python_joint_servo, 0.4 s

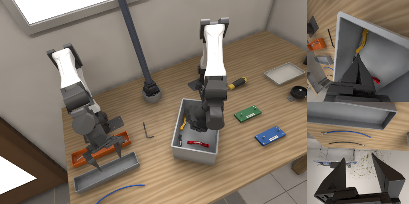R joints -2 -32 132 39 86 -15, 318 -307 132, 65 5 -75, -22 97 -12, 75. L joints 34 19 102 57 58 0, 265 51 61, -27 -45 -85, 49 69 -53, 0. Camera 688 -218 744, -64 20 -74, 44 88 -15
right.servo_j([-0.027, -0.565, 2.307, 0.687, 1.500, -0.268])
right.gripper.move(0.075)
left.servo_j([0.598, 0.329, 1.780, 0.999, 1.015, 0.002])
left.gripper.move(0.000)

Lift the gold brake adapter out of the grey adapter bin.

left.servo_j([0.623, 0.174, 2.115, 0.610, 0.995, 0.048])
